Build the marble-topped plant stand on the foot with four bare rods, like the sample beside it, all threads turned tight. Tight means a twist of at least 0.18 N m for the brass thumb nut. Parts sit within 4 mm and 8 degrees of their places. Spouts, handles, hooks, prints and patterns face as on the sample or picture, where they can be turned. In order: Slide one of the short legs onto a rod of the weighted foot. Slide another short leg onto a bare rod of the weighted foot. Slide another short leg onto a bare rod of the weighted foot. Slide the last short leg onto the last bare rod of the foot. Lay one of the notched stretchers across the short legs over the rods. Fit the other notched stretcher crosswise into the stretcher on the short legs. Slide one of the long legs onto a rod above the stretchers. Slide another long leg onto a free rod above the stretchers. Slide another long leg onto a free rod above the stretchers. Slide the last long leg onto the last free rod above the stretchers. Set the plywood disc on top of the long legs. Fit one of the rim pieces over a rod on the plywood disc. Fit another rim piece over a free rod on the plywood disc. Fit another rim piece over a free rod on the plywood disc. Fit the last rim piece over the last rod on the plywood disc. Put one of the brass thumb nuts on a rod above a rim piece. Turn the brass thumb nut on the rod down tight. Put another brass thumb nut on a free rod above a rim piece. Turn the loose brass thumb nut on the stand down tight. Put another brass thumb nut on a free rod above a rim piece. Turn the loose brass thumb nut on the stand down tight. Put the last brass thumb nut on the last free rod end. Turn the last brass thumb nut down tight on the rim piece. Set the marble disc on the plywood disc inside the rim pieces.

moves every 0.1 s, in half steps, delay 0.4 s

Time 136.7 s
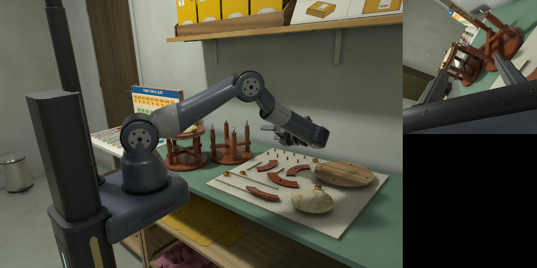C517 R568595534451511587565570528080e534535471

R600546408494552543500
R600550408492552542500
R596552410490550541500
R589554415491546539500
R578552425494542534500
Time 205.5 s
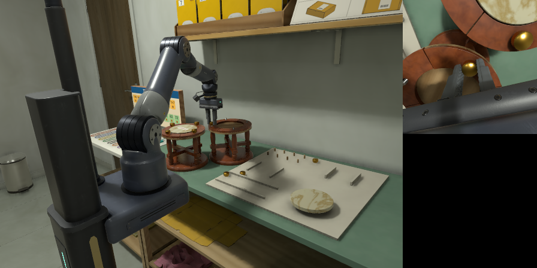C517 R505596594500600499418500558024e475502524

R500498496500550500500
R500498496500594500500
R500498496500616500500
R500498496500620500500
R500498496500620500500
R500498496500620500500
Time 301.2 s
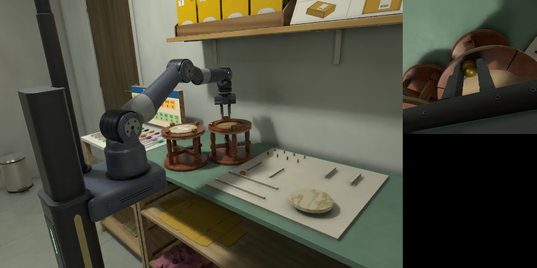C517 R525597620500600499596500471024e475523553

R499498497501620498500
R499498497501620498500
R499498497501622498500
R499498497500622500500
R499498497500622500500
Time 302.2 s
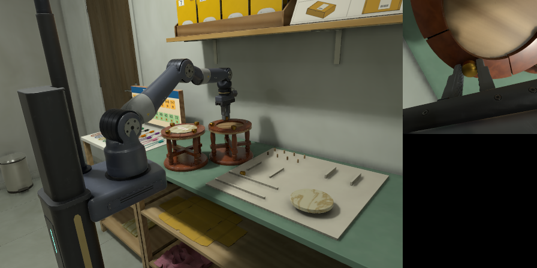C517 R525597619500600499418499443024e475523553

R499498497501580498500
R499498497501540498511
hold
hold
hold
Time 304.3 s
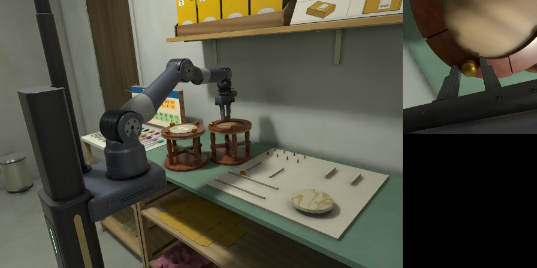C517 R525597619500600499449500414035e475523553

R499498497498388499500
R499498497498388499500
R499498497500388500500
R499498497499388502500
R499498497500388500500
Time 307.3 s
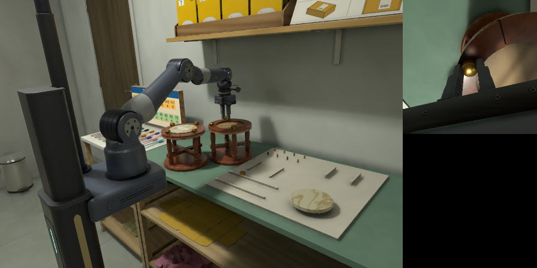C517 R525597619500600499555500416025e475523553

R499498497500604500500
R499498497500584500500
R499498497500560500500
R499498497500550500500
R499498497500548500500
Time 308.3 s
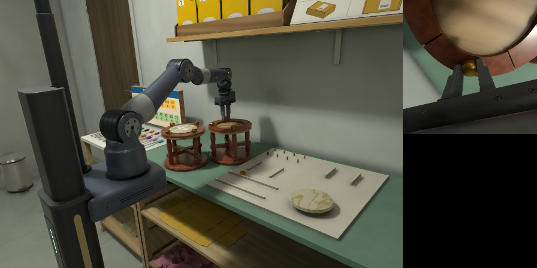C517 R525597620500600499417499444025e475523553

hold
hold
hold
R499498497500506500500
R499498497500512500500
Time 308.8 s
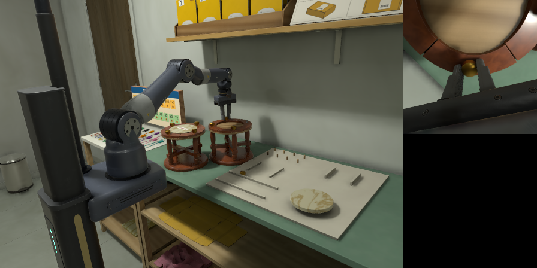C517 R525597620500600499412499453024e475523553

hold
hold
R499498497500506500515
hold
hold
hold
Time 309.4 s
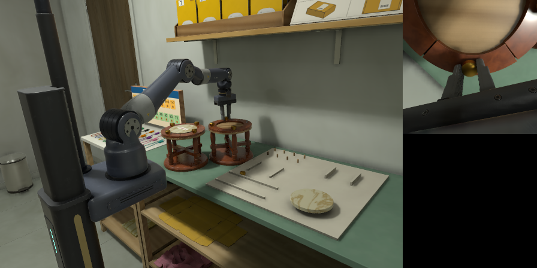C517 R525597620500600499410499456024e475523553

hold
hold
R499484497
R500468493500496500500
R504456470500480500500
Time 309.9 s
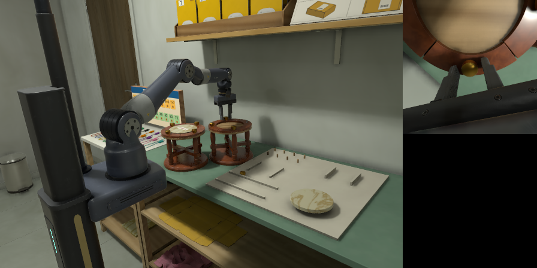C517 R525597620500600499409499458039e475523553

R506454441502464501500
R511456409502442501500
R514460383500424500495
R515470370500416500500
R515482366500412500500
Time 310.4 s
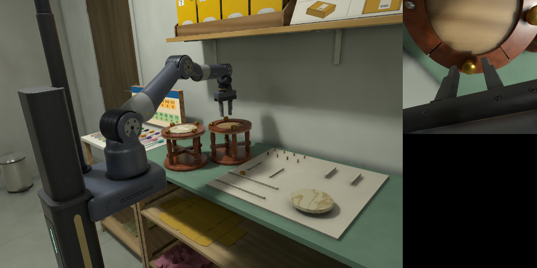C517 R525590614500600499416499446039e474515548

R515498366500412500500
R515510366498412499500
R515526370498414499500
R513540376500416500500
R512562382499420502500
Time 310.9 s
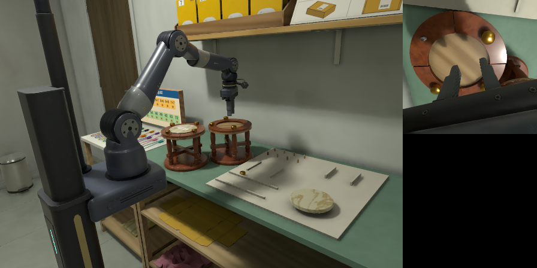C517 R529584580500600500477500403034e471493527

R512580394498428499500
R510600414498442499500
R507612432498454499500
R503614455500470500500
R502608473500482500500
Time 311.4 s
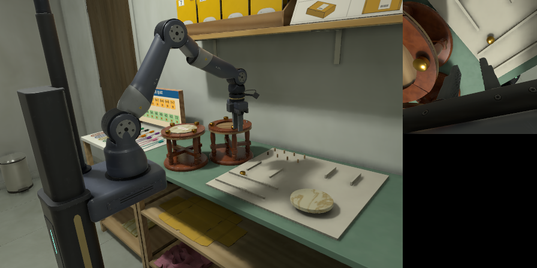C517 R533597548499600500549501413034e474489514

R501580487
R500550496498496499500
R499524497
R498506499501500498500
hold
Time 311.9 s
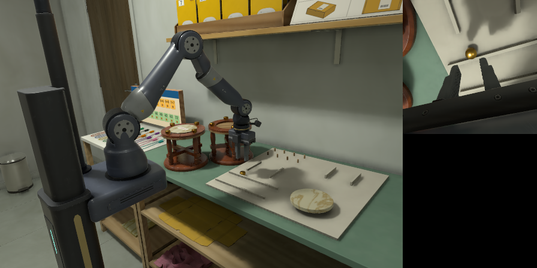C517 R534625537499600500569501428034e487500515

hold
hold
hold
hold
R499498502
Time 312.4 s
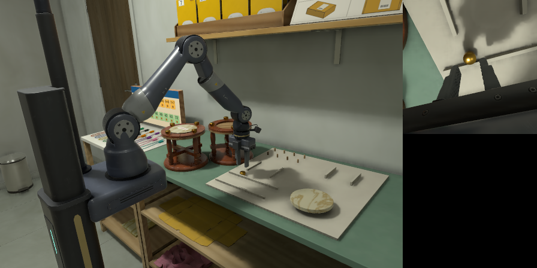C517 R534628537500600500570500429034e489502516

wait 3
R499516497
R499532497
R498538499
R498536499
R498532499500500500500
R498526499
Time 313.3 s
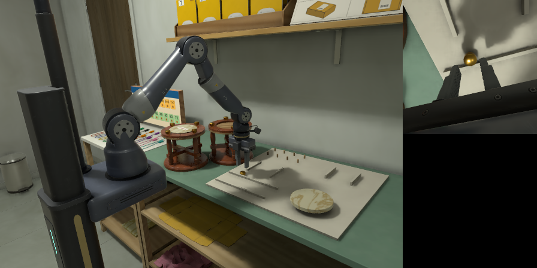C517 R534632537500600500570500429034e490504516

R498512499
hold
hold
R498498499500500500466
hold
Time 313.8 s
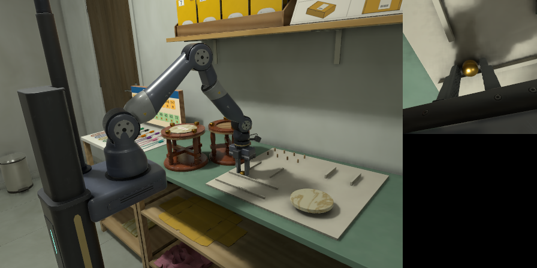C517 R534640537499600500570500429034e494509518

hold
hold
hold
hold
R501484498
R500462500
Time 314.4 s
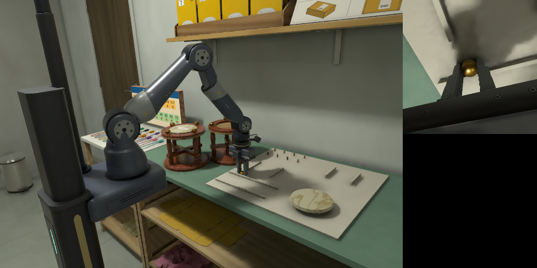C517 R534640537499600500570500429025e494509518

R500430504500496500500
R502402513500488500500
R506384529500476500500
R511380545500462500500
R514390564500448500500
R520400578500438500500
R522410594500426500500
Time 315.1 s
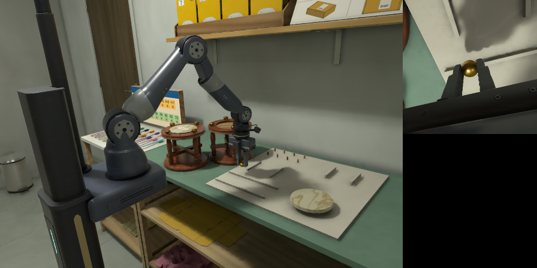C517 R535619540500600500576500435025e485498515

R525422602500418500500
R527438610500410500500
R528450615500406500500
R529468618502404501500
R528484615503406499500
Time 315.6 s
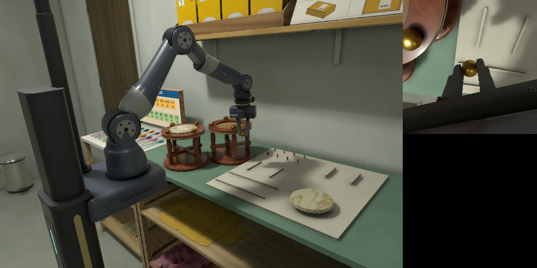C517 R540595560499600500599501484025e479495522

R525506597503420499500
R520522578501436498500
R513530549501460498500
R506530522503480499500
R501516505
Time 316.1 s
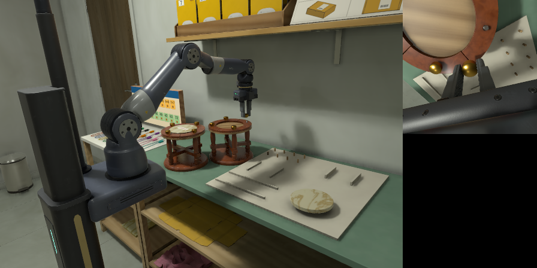C517 R548586591499600499576501564025e486516539

hold
hold
hold
hold
hold
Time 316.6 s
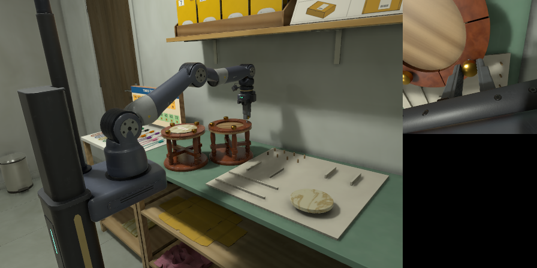C517 R550593600499600500557501582025e488527543

R500496496
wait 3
R497502498
R497504498
R498506496
R498510496
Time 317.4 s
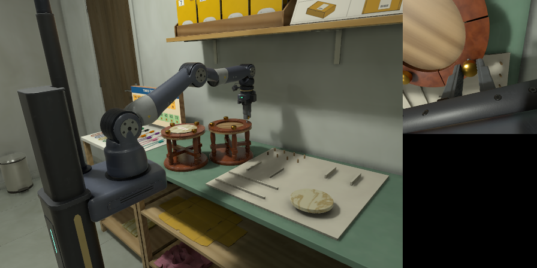C517 R550593600499600500557501582025e488527543

R499510497
R498510499
R499508497
R499502497
R499498497
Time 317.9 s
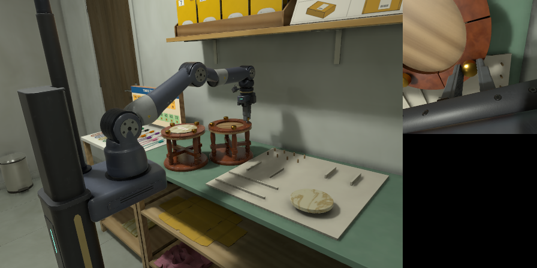C517 R550595600499600500557501582025e488527543

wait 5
R499498497500546500500
R499498497500594500500
R499498497500612500500
R499498497500614500500
R499498497500616500500
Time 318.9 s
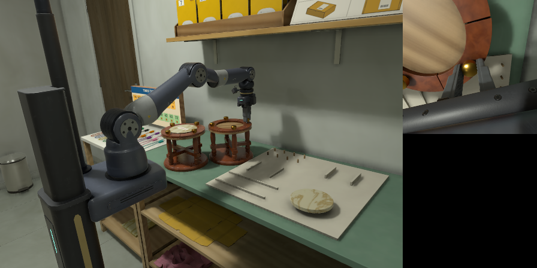C517 R550596600499600500560501580025e488527543

R499498497500614500500
R499498497500614500500
R499498497500614500500
R499498497500614500500
R499498497500616500500
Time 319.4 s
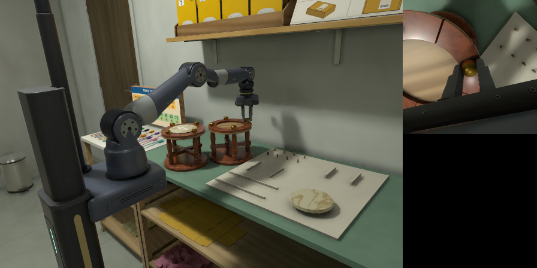C517 R550596600499600500599500488025e488527543

R499498497500616500500
R499498497500614500500
R499498497500614500500
R499498497500614500500
R499498497500616500500
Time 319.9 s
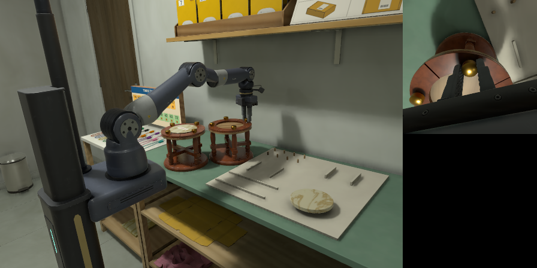C517 R550596600500600500538500407025e488527543

R499498497500614500500
R499498497502614501500
R499498497502614501500
R499498497500614500500
R499498497500614500500
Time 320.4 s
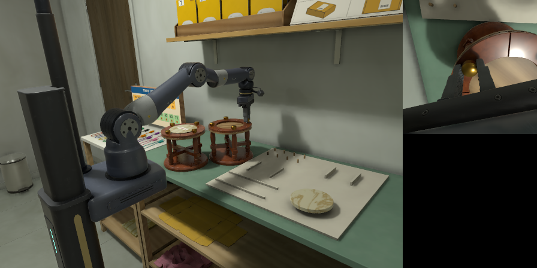C517 R550596600500600499429499429025e488527544

R499498497500614500500
R499498497500608500500
R499498497500574500500
R499498497500538500510
R499498497500514500500
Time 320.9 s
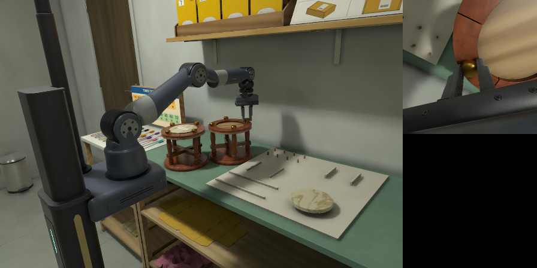C517 R550596600499600500401500517025e488527543

R499498497500504500500
hold
hold
hold
R499498497500450500500
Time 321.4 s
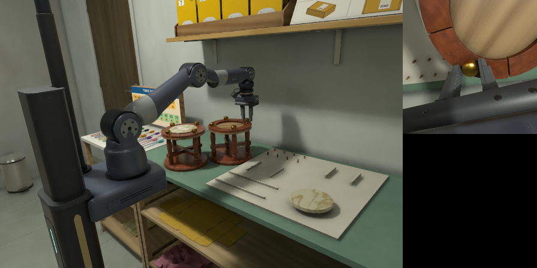C517 R550596600499600499420500560035e488527543

R499498497500400500500
R499498497500380500500
R498498499500380500500
R498498499500380500500
R499498497500380500500
R499498497500380500500
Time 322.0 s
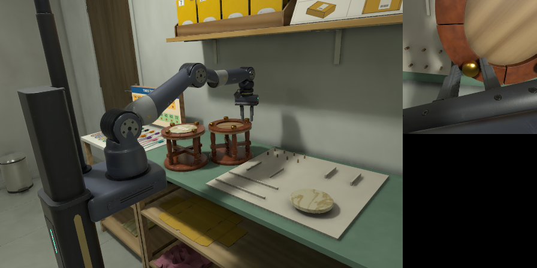C517 R550596600499600499400500506035e488527543

R499498497500378500500
R499498497500378500500
R499498497500382500500
R499498497500380500500
R498500499499380502500
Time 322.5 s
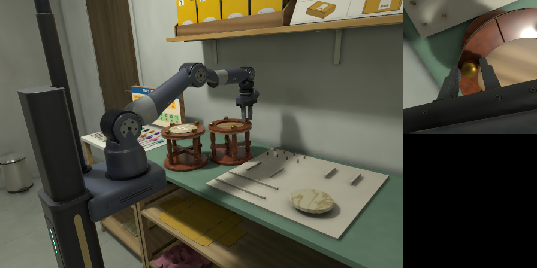C517 R550596600500600499442499419035e488527543

R498500499499378502500
R499498497500380500500
R499496497500380500500
R499498497500380500500
R498500499500380500500
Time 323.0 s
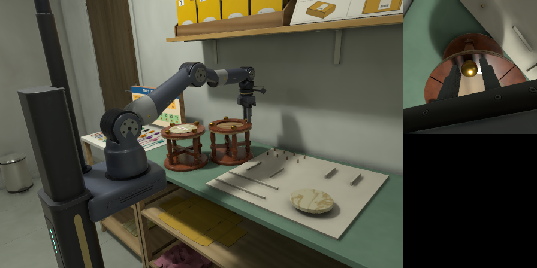C517 R550596600499600499548499412035e488528544

R498498499500380500500
R499498497500380500500
R499498497500378500500
R499498497500378500500
R498498499500382500500
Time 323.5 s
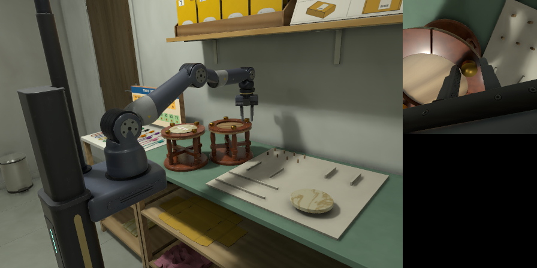C517 R550596600500600499600500504035e488527544

R498498499500380500500
R499498497500378500500
R499498497500380500500
R499498497500388500465
R499498497500422500500
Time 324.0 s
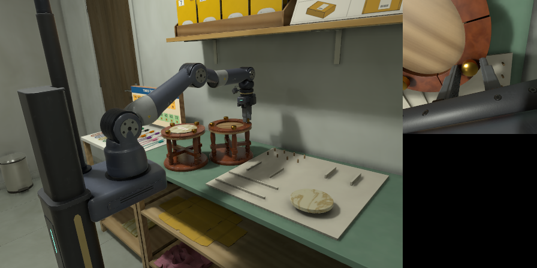C517 R550596600500600499529501596035e488527544

R499498497500460500500
hold
R499498497500496500500
hold
hold
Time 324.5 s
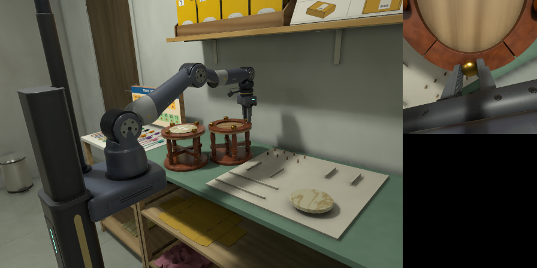C517 R550596600500600499452501588025e488527544

R499498497500550500500
R499498497500600500500
R499498497501620498500
R499498497501620498500
R499498497500620500500
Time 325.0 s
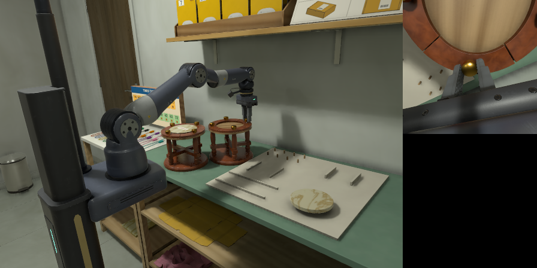C517 R550596600500600499452501588025e488527544

R499498497500620500500
R499498497501622498500
R499498497501620498500
R499498497501620498500
R499498497501622498500
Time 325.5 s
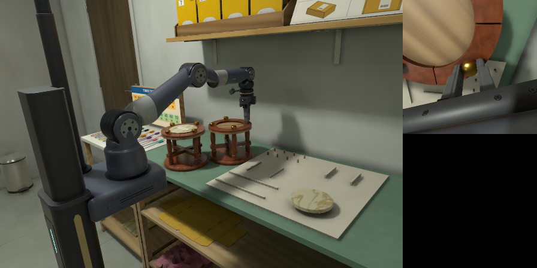C517 R550596600499600499557501582025e488528544

R501498498501620498500
R501498498501620498500
R501498498501620498500
R501498498501622498500
R501498498499622497500
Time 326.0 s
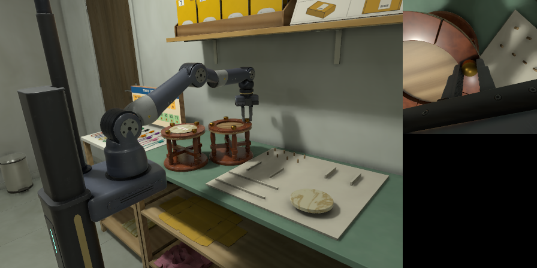C517 R550596600499600499599501485025e488527543

R501498498499620497500
R501498498499620497500
R502498497498620499500
R502498497500620500500
R502498497499618497500
